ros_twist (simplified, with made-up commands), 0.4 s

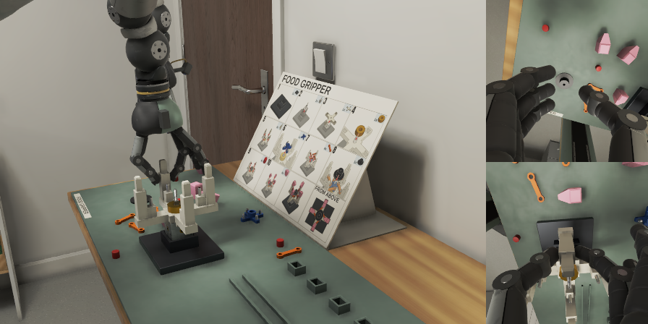R 430 66 141, 3 -2 -100, 100 1 3, 16, tips 0 -18 144, 23 78 145, 0 16 147, -23 78 145. L 501 295 179, 0 1 -100, 27 -96 -1, 28, tips 0 24 145, 23 -22 146, 0 -22 146, -23 -21 146. Base. Camera 172 -856 479, 40 86 -32, 90 -43 -4

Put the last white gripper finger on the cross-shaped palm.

right_twist: {linear: {x: 0.000, y: 0.000, z: 0.000}, angular: {x: 0.00, y: 0.00, z: 0.00}}
right_gripper: {position: 0.026}
right_thumb: {thumb_x: 0.000, thumb_y: -0.015, thumb_z: 0.001}
right_index: {index_x: 0.000, index_y: 0.007, index_z: -0.002}
right_middle: {middle_x: 0.000, middle_y: 0.015, middle_z: -0.001}
right_ring: {ring_x: 0.000, ring_y: 0.007, ring_z: -0.002}
left_twist: {linear: {x: 0.000, y: 0.000, z: 0.000}, angular: {x: 0.00, y: 0.00, z: 0.00}}
left_gripper: {position: 0.028}
left_thumb: {thumb_x: 0.000, thumb_y: 0.000, thumb_z: 0.000}
left_index: {index_x: 0.000, index_y: 0.000, index_z: 0.000}
left_middle: {middle_x: 0.000, middle_y: 0.000, middle_z: 0.000}
left_ring: {ring_x: 0.000, ring_y: 0.000, ring_z: 0.000}
cmd_vel: {linear: {x: 0.000, y: 0.000}, angular: {z: 0.000}}
